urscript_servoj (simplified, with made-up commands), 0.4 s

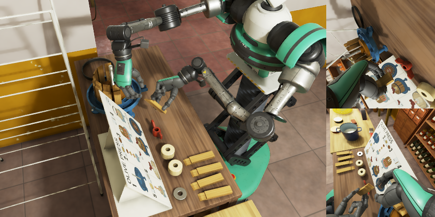R joints 84 11 -53 55 77 -96 9, 568 -18 249, -50 3 -87, 71 59 -39, 23, tips 15 28 124, 24 66 126, 7 66 125, -10 40 66, -21 39 59. L joints 57 22 -77 115 -1 -88 -15, 492 2 141, 73 54 -42, -44 84 32, 24, tips 15 -27 125, 24 -66 126, 6 -66 125, -10 -42 56, -22 -42 51. Torso joints 270. Base. Camera 877 710 1018, -33 -59 -74, -88 47 2
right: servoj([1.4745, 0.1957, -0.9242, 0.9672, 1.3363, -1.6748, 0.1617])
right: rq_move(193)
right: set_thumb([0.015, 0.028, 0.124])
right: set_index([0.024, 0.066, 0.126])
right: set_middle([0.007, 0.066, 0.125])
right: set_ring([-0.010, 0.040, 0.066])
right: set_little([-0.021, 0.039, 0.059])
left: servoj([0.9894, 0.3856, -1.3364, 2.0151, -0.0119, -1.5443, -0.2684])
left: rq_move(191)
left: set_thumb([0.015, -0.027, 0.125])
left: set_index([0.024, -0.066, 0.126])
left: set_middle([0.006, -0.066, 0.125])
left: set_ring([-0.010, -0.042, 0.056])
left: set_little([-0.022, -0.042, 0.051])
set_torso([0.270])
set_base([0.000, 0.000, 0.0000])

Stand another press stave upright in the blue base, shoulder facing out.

right: servoj([1.4525, 0.1691, -0.9326, 0.9805, 1.3216, -1.6655, 0.2457])
right: rq_move(194)
right: set_index([0.024, 0.067, 0.126])
left: servoj([0.9891, 0.3869, -1.3372, 2.0161, -0.0127, -1.5423, -0.2692])
left: rq_move(230)
left: set_thumb([0.016, -0.036, 0.123])
left: set_index([0.023, -0.060, 0.125])
left: set_middle([0.006, -0.062, 0.124])
left: set_ring([-0.011, -0.042, 0.056])
left: set_little([-0.021, -0.042, 0.051])
set_base([0.000, 0.000, 0.0002])
